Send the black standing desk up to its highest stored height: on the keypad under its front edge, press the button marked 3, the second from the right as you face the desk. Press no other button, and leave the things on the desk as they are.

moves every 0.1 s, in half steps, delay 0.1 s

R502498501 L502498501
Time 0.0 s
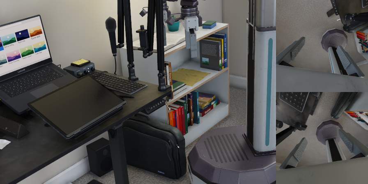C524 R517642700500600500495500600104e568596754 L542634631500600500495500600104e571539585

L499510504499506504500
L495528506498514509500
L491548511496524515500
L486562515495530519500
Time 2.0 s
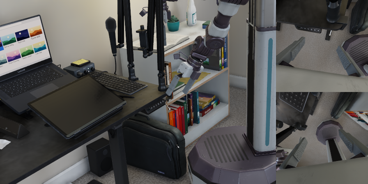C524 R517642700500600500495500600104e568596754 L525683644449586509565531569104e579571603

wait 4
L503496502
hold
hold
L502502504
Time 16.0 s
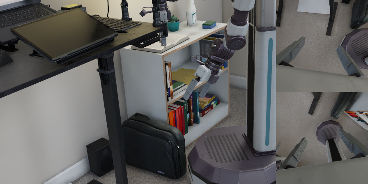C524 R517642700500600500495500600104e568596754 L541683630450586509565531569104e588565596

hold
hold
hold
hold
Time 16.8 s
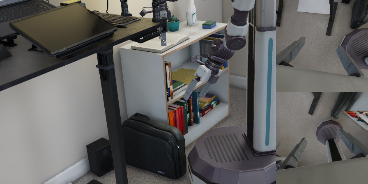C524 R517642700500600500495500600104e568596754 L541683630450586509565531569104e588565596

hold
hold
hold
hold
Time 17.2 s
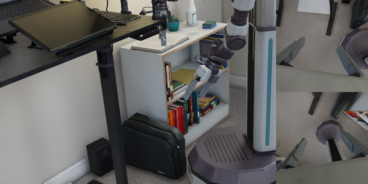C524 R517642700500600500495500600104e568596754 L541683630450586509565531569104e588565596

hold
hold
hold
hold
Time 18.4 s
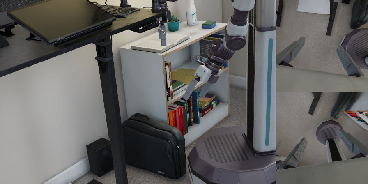C524 R517642700500600500495500600104e568596754 L541683630450586509565531569104e588565596

hold
hold
hold
hold
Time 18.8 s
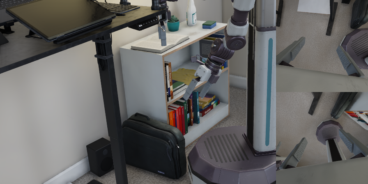C524 R517642700500600500495500600104e568596754 L541683630450586509565531569104e588565596

hold
hold
hold
hold
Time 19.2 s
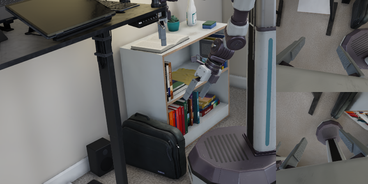C524 R517642700500600500495500600104e568596754 L541683630450586509565531569104e588565596

hold
hold
hold
hold
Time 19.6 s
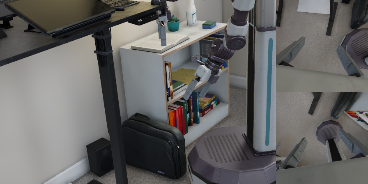C524 R517642700500600500495500600104e568596754 L541683630450586509565531569104e588565596

hold
hold
hold
hold
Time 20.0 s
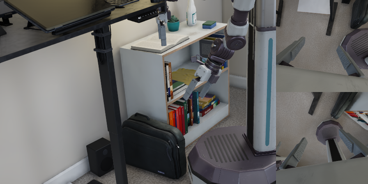C524 R517642700500600500495500600104e568596754 L541683630450586509565531569104e588565596

hold
hold
hold
hold
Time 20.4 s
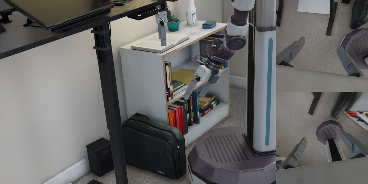C524 R517642700500600500495500600104e568596754 L541683630450586509565531569104e588565596

hold
hold
hold
hold
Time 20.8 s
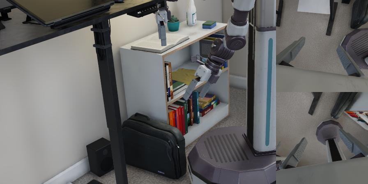C524 R517642700500600500495500600104e568596754 L541683630450586509565531569104e588565596

hold
hold
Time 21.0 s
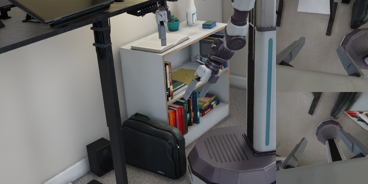C524 R517642700500600500495500600104e568596754 L541683630450586509565531569104e588565596

hold
hold
hold
hold
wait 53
done
